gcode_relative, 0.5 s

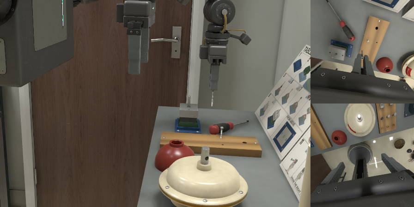R 363 -133 294, 0 0 -100, 0 -100 0, 110. L 532 205 174, 1 0 -100, 8 -100 0, 8. Base. Camera 475 -918 444, -9 95 -29, 99 11 4

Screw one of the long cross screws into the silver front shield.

T2 G91 G1 X-48.9 Y98.1 Z14.8 A0.1 B0.1 C5.4 S0.0
